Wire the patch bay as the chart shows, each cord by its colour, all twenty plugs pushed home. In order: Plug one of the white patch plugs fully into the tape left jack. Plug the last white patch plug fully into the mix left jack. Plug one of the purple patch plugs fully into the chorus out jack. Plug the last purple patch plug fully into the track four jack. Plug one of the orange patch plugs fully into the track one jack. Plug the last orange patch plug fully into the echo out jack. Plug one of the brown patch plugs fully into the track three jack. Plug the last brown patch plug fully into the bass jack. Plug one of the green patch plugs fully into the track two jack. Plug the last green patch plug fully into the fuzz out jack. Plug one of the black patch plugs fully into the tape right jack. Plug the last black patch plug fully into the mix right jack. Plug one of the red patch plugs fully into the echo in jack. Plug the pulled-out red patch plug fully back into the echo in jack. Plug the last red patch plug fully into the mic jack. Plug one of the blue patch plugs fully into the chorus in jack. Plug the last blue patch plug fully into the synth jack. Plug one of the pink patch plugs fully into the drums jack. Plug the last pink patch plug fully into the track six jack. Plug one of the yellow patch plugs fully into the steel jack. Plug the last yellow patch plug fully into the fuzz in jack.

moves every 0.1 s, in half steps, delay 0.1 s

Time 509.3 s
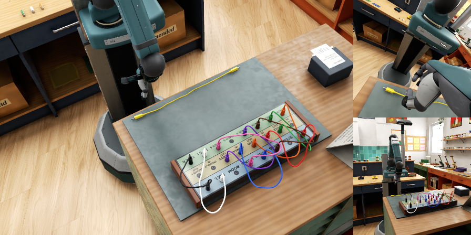C553 R449753463488599492475505597014t518527606i517567608m507543575e441630493

R498588503514492500500
R502568501506496499500
R502542501503496500500
R500518500
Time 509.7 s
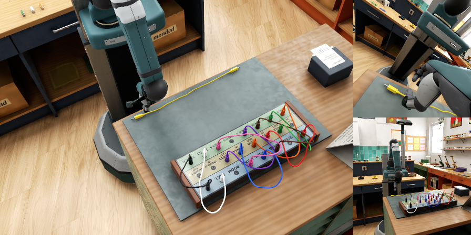C553 R449766464488599497472499596014t518527606i517567608m507543575e445640483

hold
hold
hold
R484524488498512503500t500501500
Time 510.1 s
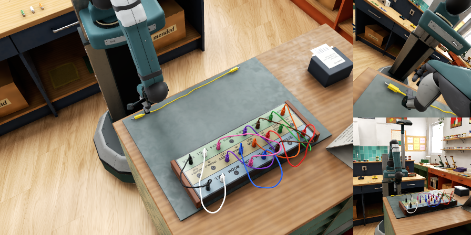C553 R449766464488599497472500596014t518527606i517567608m507543575e446641483

R471548479497522508500
R474554482498518506500
R487544491
R497532500
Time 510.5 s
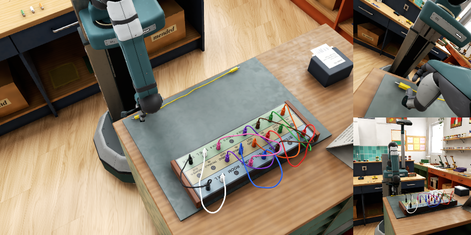C553 R444777460485599498483500599013t518527606i517567608m507543575e444648476

R499524502
R500516500
R500508500
hold
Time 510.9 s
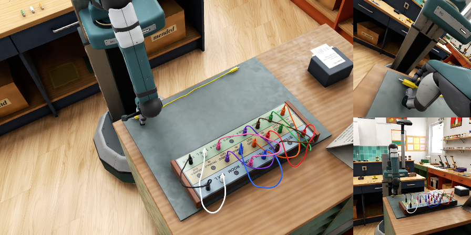C553 R444780460485599497483500599013t518527606i517567608m507543575e445651474

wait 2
Rt500505500i501495500
hold
Ri501495500
Ri500495500
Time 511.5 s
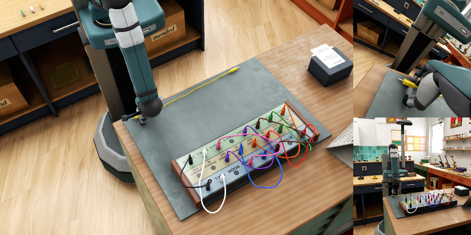C553 R444779460485599497483500599007t518531606i518563608m507543575e445651474

Rt500501500i500495500
Rt500501500i500495500
Rt500498500i500499500
Rt500503498i501497498m500500498
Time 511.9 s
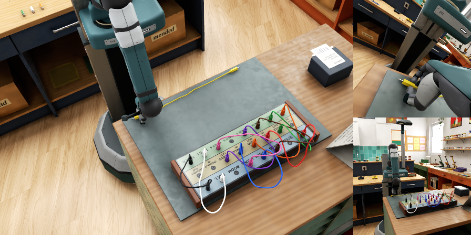C553 R444779460485599497483500599004t518532607i518558608m507543575e445651474

Rt501507496i502493495m500500497
Rt501510495i502491494m500500497
R500502500i501492496m500500497
Rt501510496i501491496m500500497
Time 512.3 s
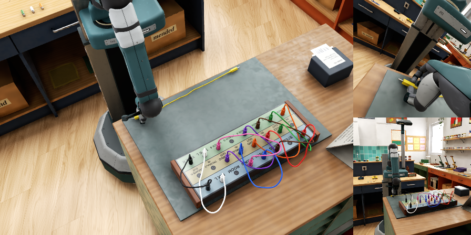C553 R444780460485599497483500599001t518534605i519557606m507543571e445651474

Rm500500497
Rm500500497
R498498499m500500497
R498494499
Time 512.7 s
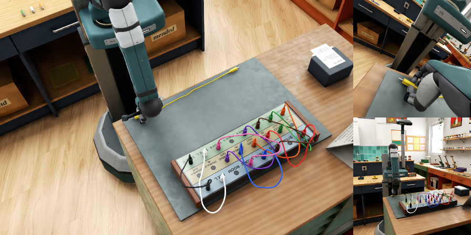C553 R444779460485599497483500599001t518535605i519557607m507543568e445651474

R500484500m500500497
R500472500
R500474500
R500486500m500501498
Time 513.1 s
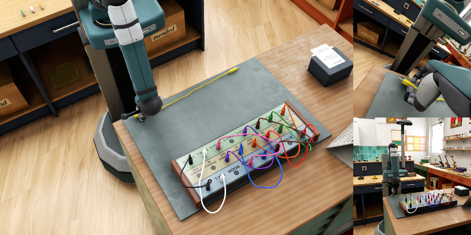C553 R444775460485599497483500599001t518534606i519557607m507543565e444648476

hold
hold
hold
R512472504497498500500
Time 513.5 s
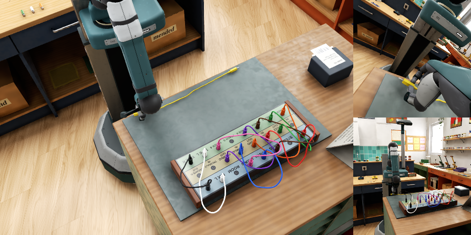C553 R444774460485599497483500599001t518535606i519557607m507544563e444647477

R531442508494494501500
R555420512490488500500
R573414515486486500500
R589412516481484499500
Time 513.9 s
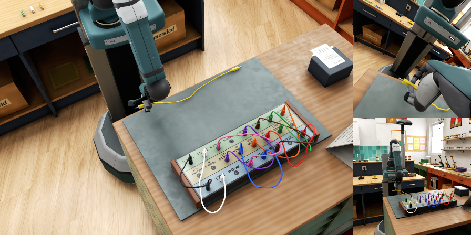C553 R455759462485598488475508597001t518535606i519557607m507544563e447636489

R598416518475486497500
R598432513463500491500
R590450505451516483500
R576468497447530475500
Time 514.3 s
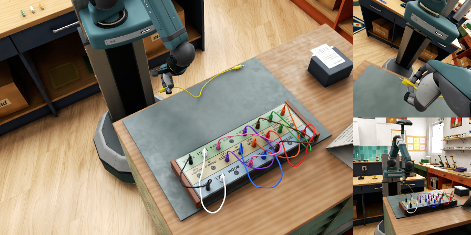C553 R476745465490592463476534591001t518535606i519557607m507544563e450625506

R565480492448540466500
R560486488451546458500
R558488487456548454500
R560488488463548449500
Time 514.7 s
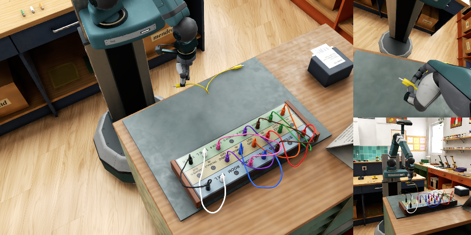C553 R490740462497576435517564575001t518535606i519557607m507544563e445619517

R564488489469548444500
R566488493474546440500
R566488493481542437500t500510495i502489494m500501500
R570488488486540434500
